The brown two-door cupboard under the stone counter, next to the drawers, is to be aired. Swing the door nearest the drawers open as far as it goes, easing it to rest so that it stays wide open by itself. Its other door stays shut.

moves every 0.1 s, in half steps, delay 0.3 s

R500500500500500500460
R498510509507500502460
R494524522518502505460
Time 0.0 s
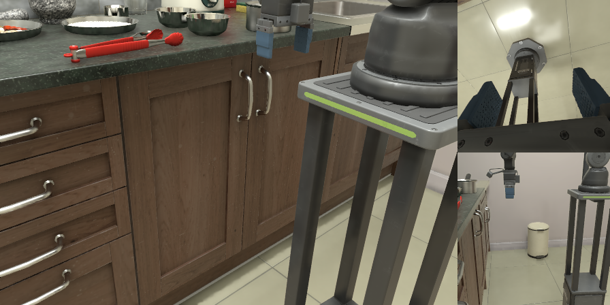C526 R532548459500600500582500557094

R492538538527502507460
R488546547532502512465
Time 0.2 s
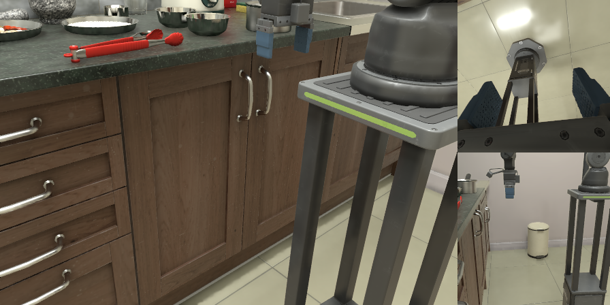C526 R532549460499600502582499557088

R487552551535504515500
R488552555536504517500
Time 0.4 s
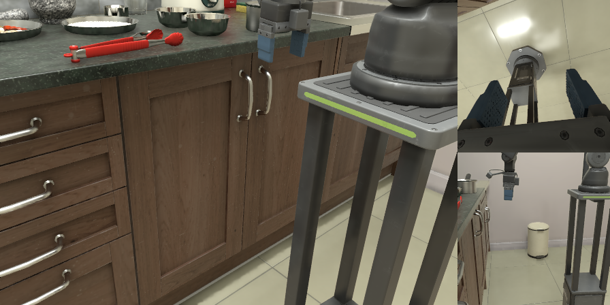C526 R531553464497599511583496556070

R486554556534504520500
R484554556533504522500
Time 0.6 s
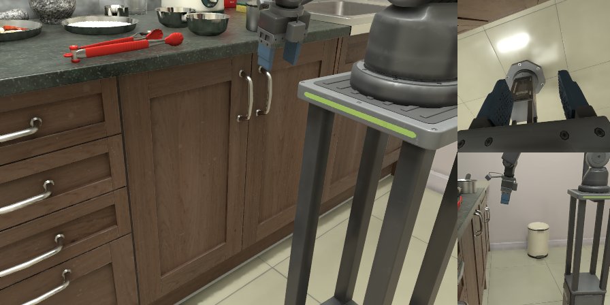C526 R530558469492597524584494554052

R481552553532504525500
R482552557529504523500
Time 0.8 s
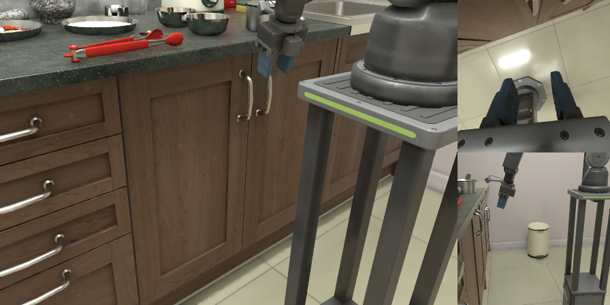C526 R529564475486592536585492552044

R480550557527502524500
R480548555527502524500
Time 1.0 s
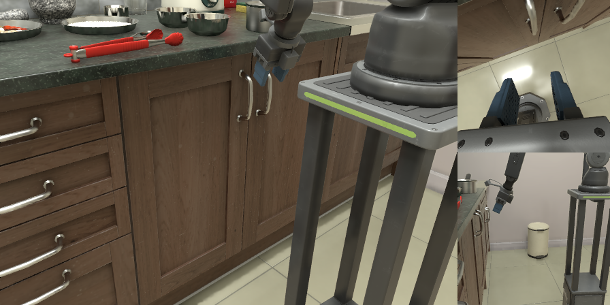C526 R527570481479586547586494550044

R481542551524502520500
R482538546519500516500
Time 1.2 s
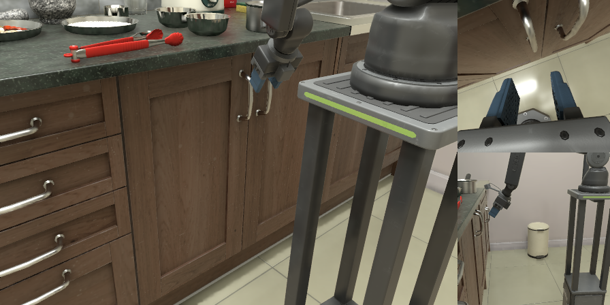C526 R525575487472579555587496549044

R482530540513500511500
R486522531510500506500
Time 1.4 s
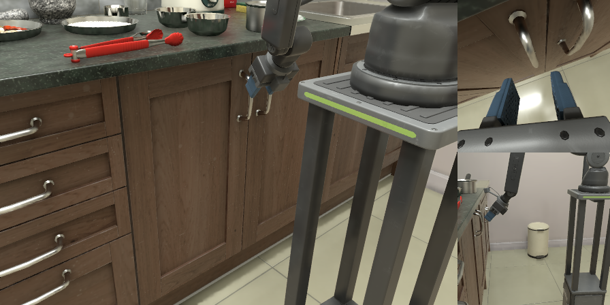C526 R522580492467571562588499548044

R491512519
R496504507
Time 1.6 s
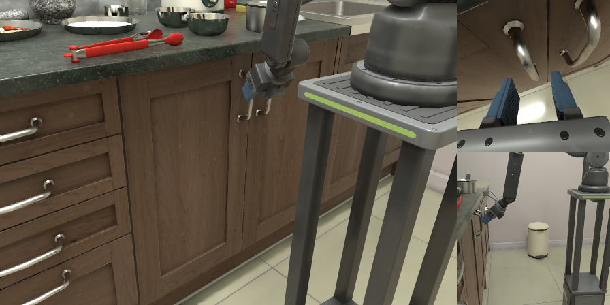C526 R521583496464567565588500548044

hold
hold
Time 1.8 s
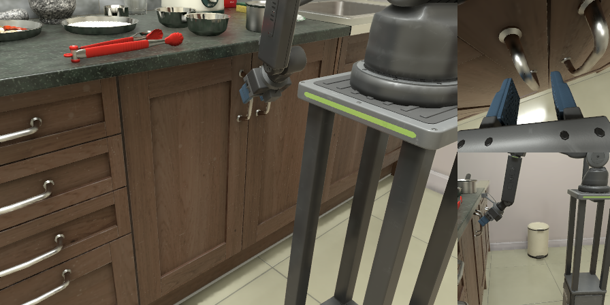C526 R519585499463564567588500548044

R501502502500500500460
R496508509500498500460
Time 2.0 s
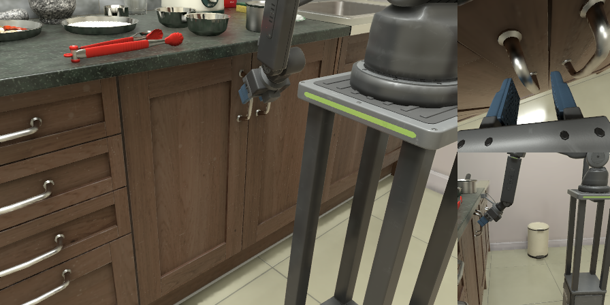C526 R519585499463565567588500548044

R492514515500498500460
R491514513
R492508508500500500462
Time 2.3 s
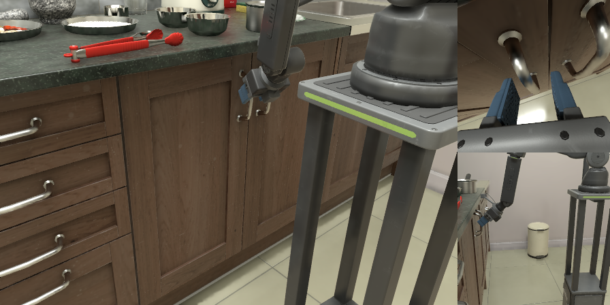C526 R519585500463565567587500549044

R497504505
hold
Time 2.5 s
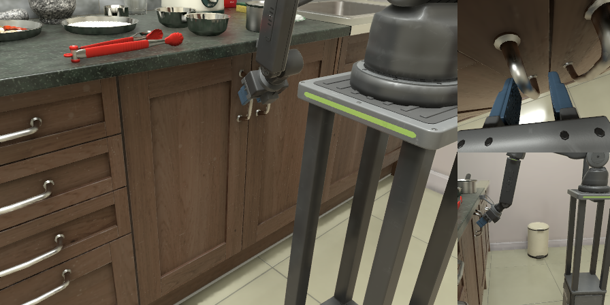C526 R518587502463564567587500549030

hold
hold
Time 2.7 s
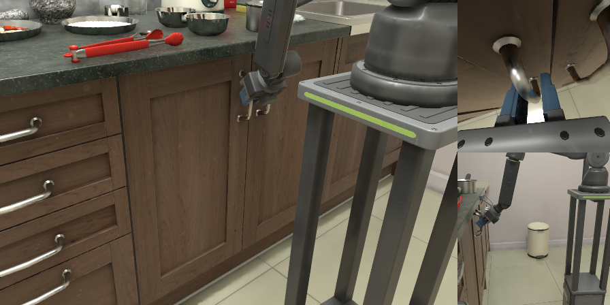C526 R517587502463565567587500549012

hold
hold
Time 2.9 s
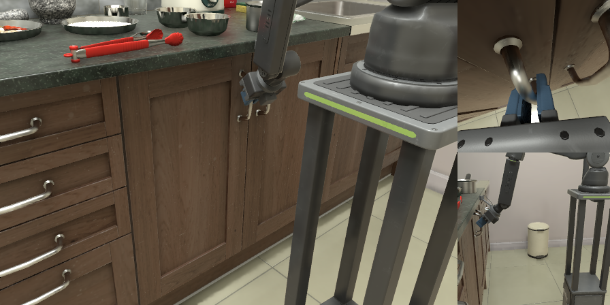C526 R517587502463565567587499549012

R505500495499504502500
R511500487499508502500
R516500477499514502500
R522500467499520502500
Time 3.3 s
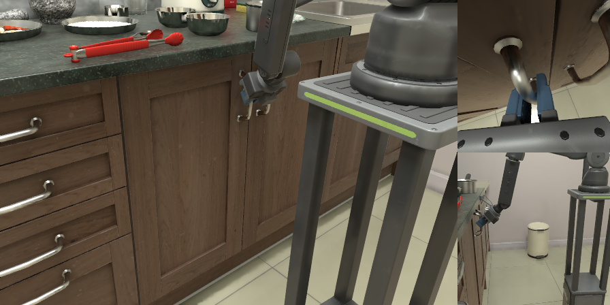C526 R518587502463565567587499549012

R531500454499528502500
R536500442499534502500
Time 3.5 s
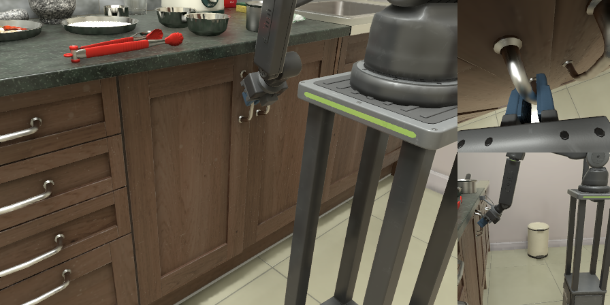C526 R519587500466564568589499546012

R537500432499538502500
R536500428497542503500
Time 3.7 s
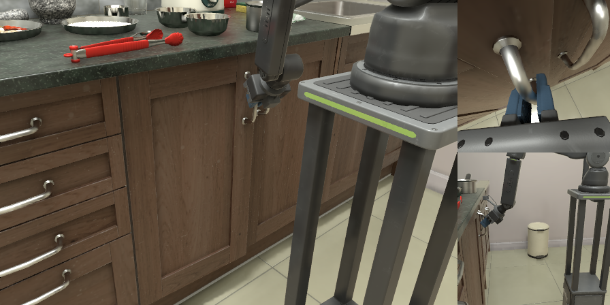C526 R522587496470564571592499540012

R533500425497544503500
R530500421497544503500
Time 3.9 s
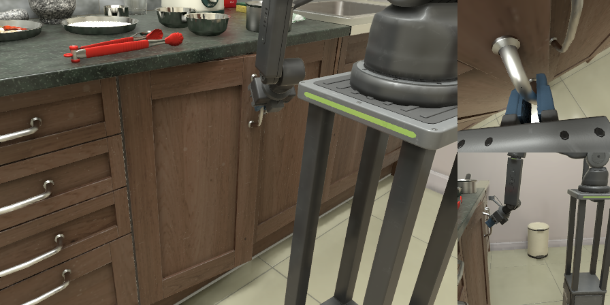C526 R527587488481564575597498526012

R526500420497544505500
R522500419497544505500
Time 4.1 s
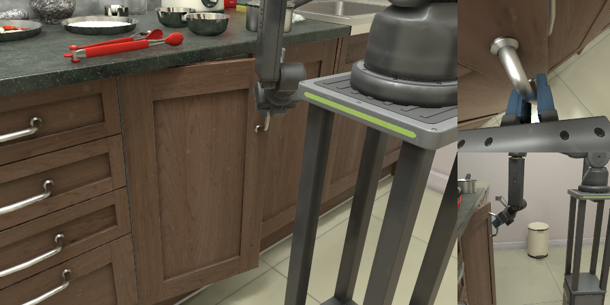C526 R530587480493563577599498511012

R517500419497544505500
R514500415497544505500
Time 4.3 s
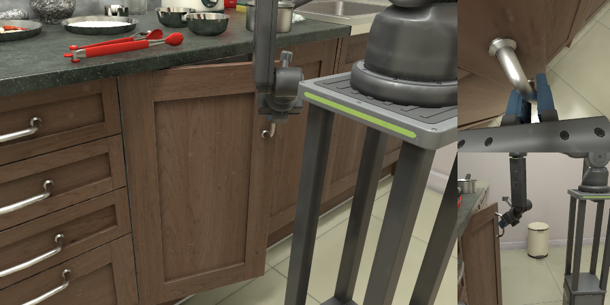C526 R533587471504563577600498497012

R509500412498544507500
R504502410498544507500
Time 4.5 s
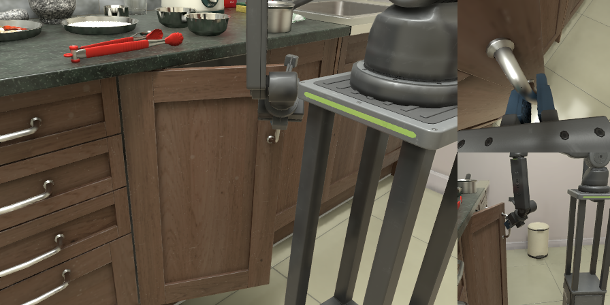C526 R535587464512563577599498486012

R499502405498544507500
R493502398498544507500
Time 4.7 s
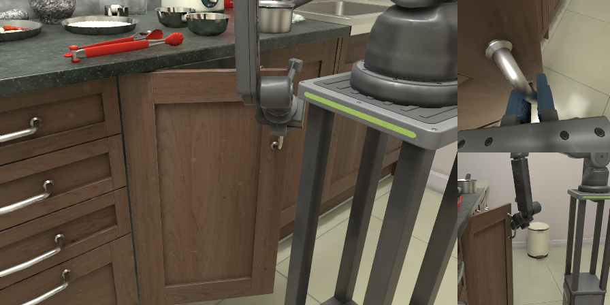C526 R536587453526563573595498468012

R486502394498544507500
R479502392500544508500
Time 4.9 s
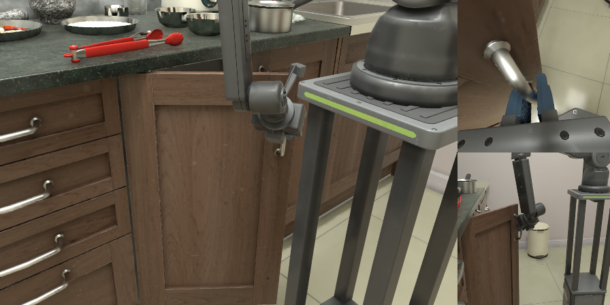C526 R536587443537563569589497455012

R470502392500540508500
R464502392500536508500
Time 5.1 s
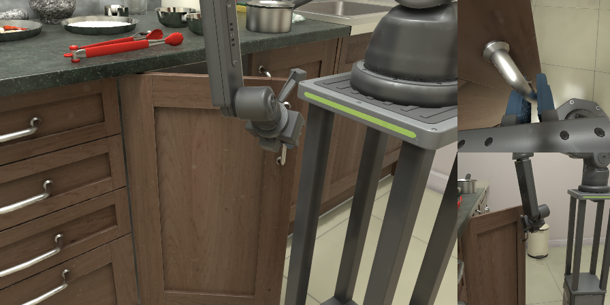C526 R535587435544563564584497445012

R454502394500530508500
R447502398502524508500
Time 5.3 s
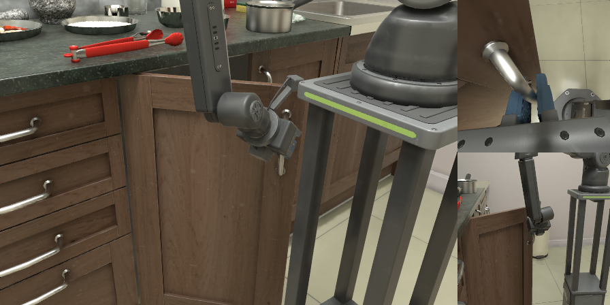C526 R532587420555562556573497431012

R441500404502518506500
R435500408504512505500
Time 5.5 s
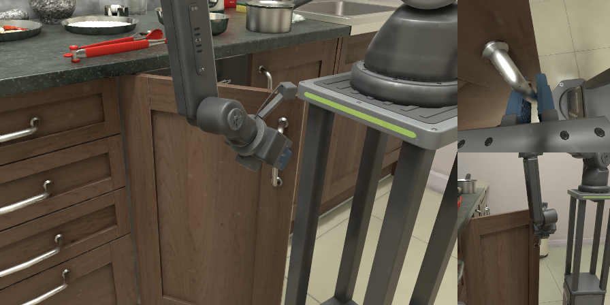C526 R528587412560563550566497425012

R428500412
R422500418
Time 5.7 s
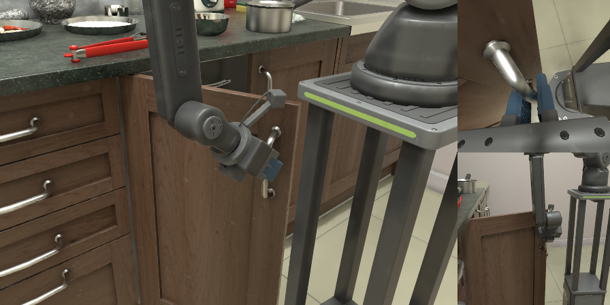C526 R521587399563564543558498419012

R417500423504500501500
R413500431
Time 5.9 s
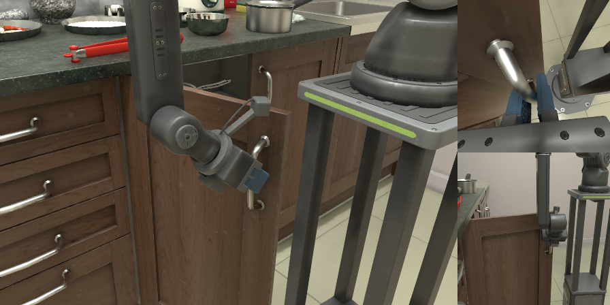C526 R513587389564565542556498417012

R413500439
R415500447
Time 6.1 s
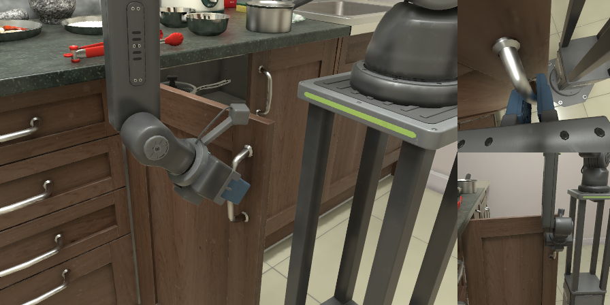C526 R504587382564564541555498416011

R424500457501496502500
R434500464
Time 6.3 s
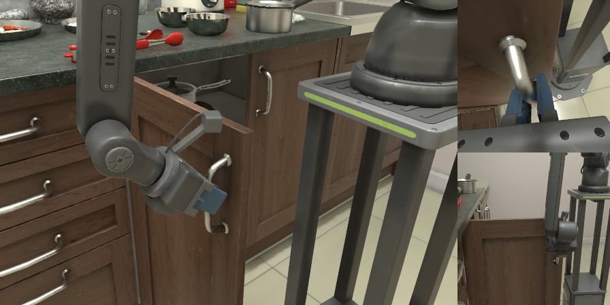C526 R495587375565564542555499416012

R451500474
R464500481
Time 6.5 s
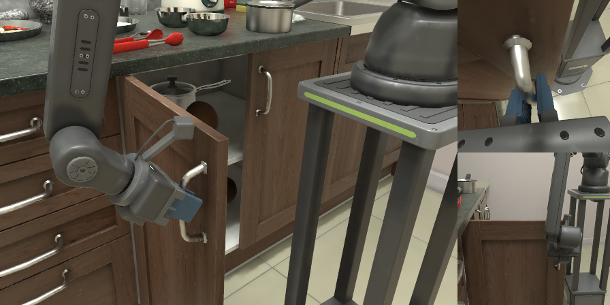C526 R487587371565563542555500416012

R480500487
hold
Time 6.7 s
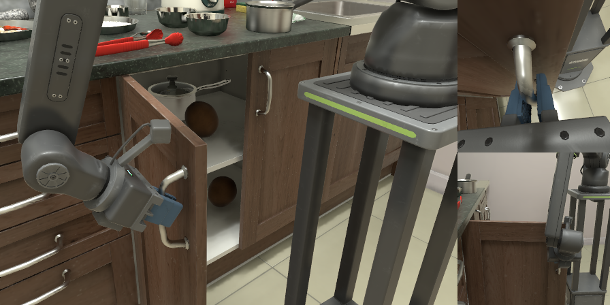C526 R481587369565563543555501416012

R498500492
hold
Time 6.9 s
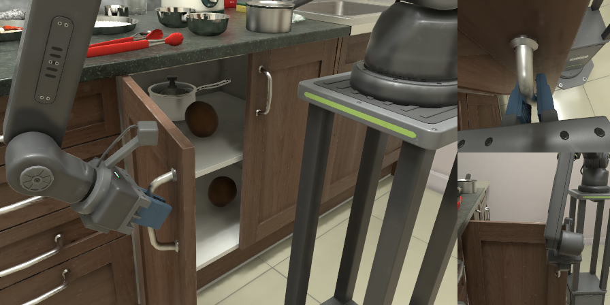C526 R479587368565563543555501416012

hold
R495500491496498501500
R491500488496500501500
R489500489496500501500
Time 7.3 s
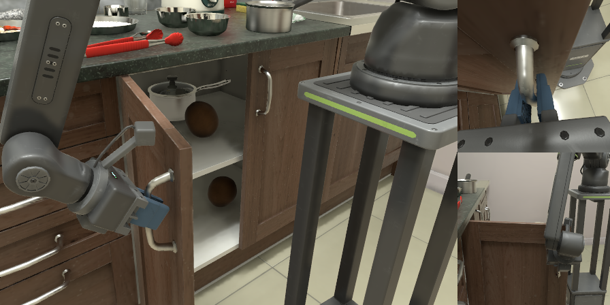C526 R479587368564563543555501416012

R489500489496500501500
R489500489496500501500
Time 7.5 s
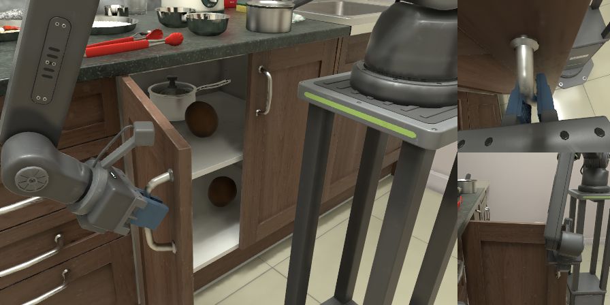C526 R478587368565563543554501416012

R487500489496500501500
R489500489496500501500
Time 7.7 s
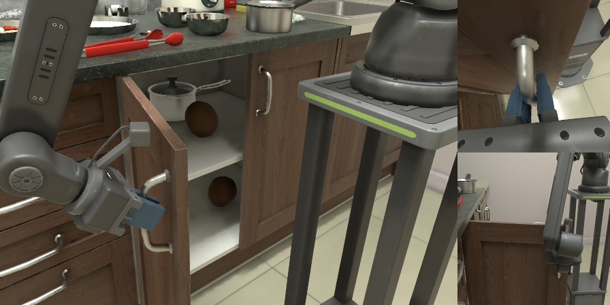C526 R477587367565563541553501415012

R489500489496500501500
R500500500500500500500
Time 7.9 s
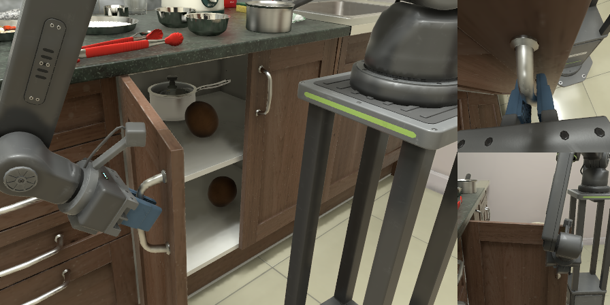C526 R476587367566563541552501414012

hold
hold
hold
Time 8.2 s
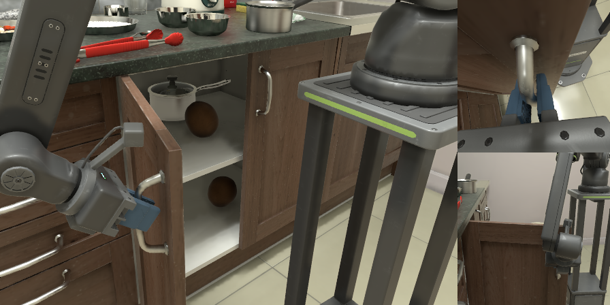C526 R476587367566563541552501414012

hold
hold
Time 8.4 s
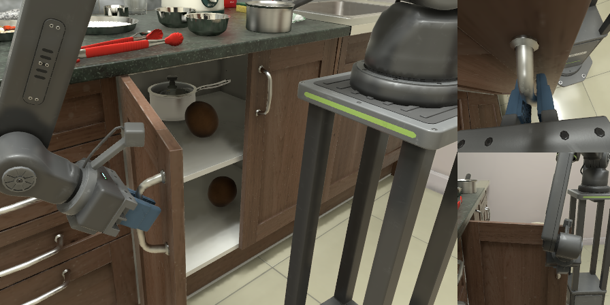C526 R476587367566563541552501414012

R500500500500500500519
hold
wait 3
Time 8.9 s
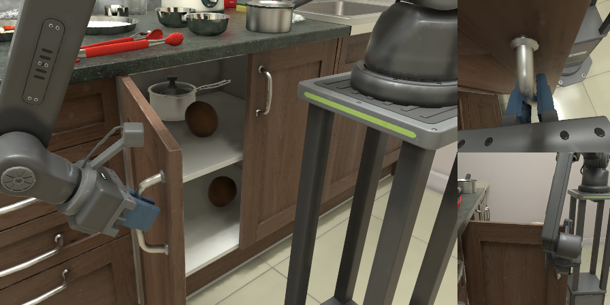C526 R476587367566563541552501414012

hold
hold
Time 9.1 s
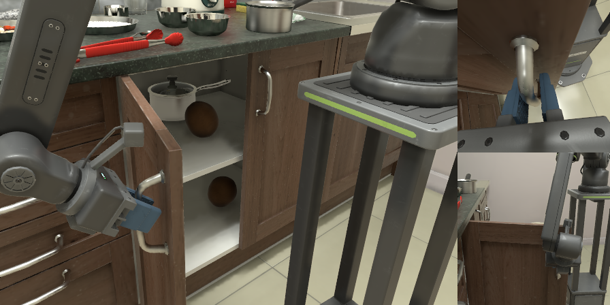C526 R476587367566563541552501414028

hold
R482482488497496505540
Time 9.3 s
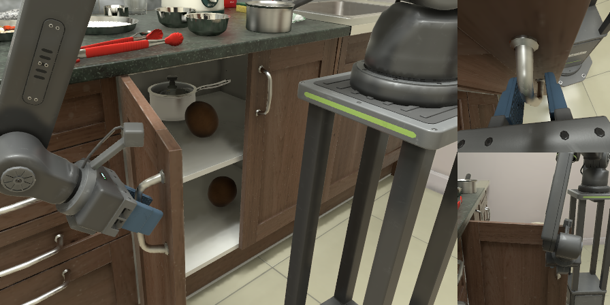C526 R476587367566563541552501414031

R463460479492492510540
R448444471489490513540
R443440468487490514540
R445444467489490513540
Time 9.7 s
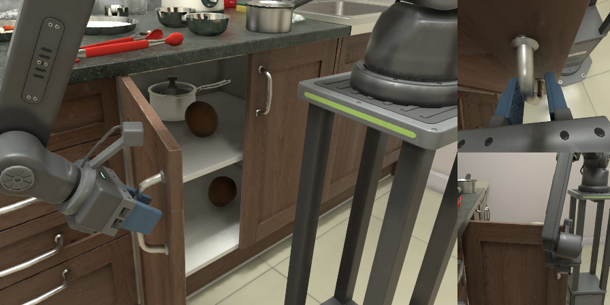C526 R473585365564565541553501415031

R455454473491492513540
R475474484494496508540
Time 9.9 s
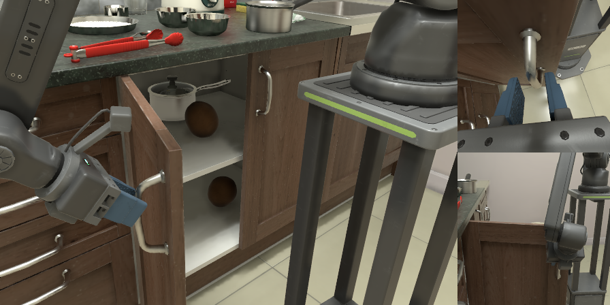C526 R468579362559570540556500417032

R491490496499498502539
hold
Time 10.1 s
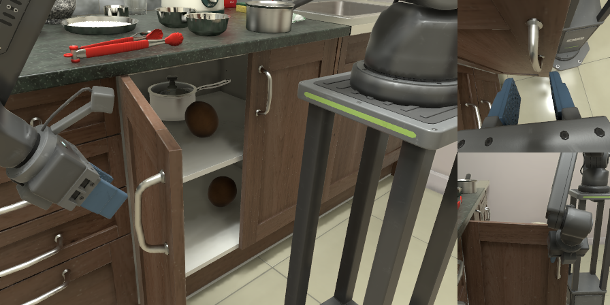C526 R462573359554575539559500419050

R500500500500500500500
hold
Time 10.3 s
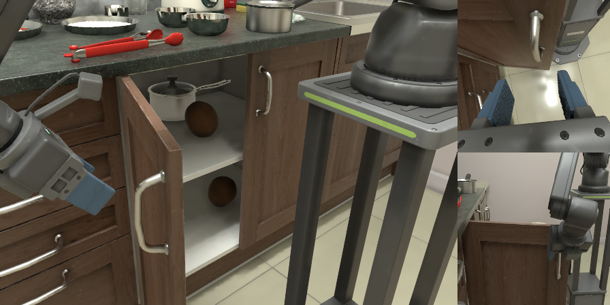C526 R460571358551577539560500420068

hold
hold
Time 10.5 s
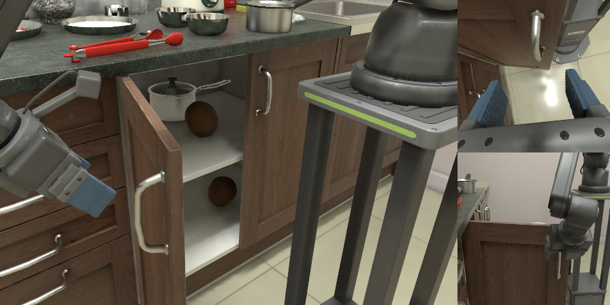C526 R460570358551576539561500420086

hold
hold
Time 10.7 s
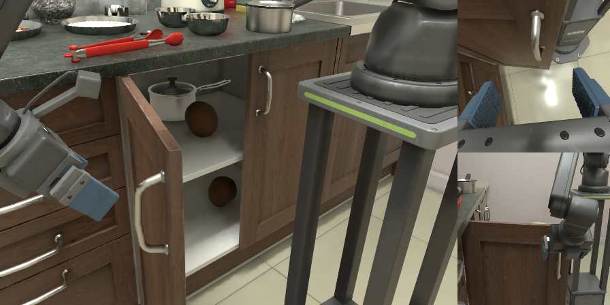C526 R460570358551577539560500420094

hold
hold
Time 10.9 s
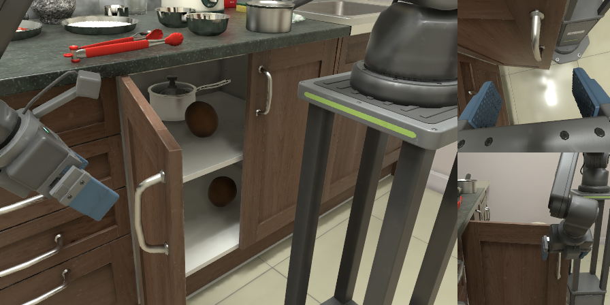C526 R460570358551577539560500420094

hold
hold
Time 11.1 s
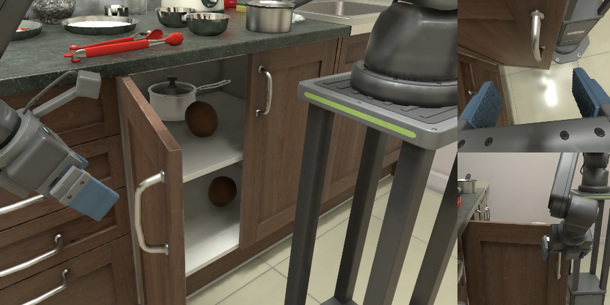C526 R460570358551577539560500420094

hold
hold
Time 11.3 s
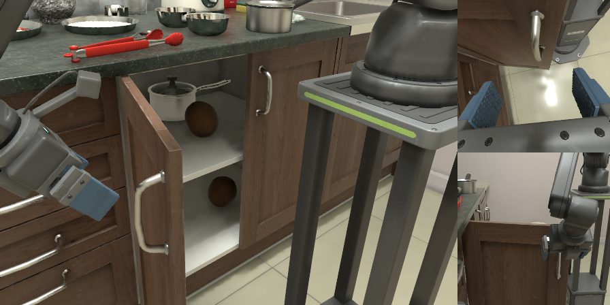C526 R460570358551577539560500420094

hold
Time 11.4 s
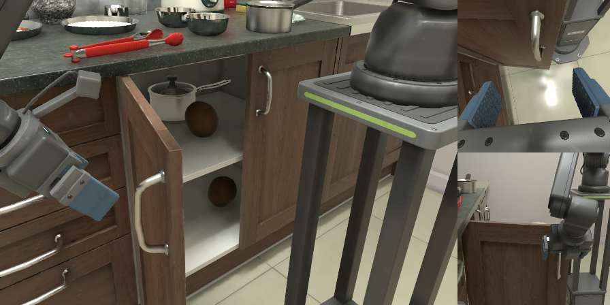C526 R460570358551577539560500420094

hold
hold
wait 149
done
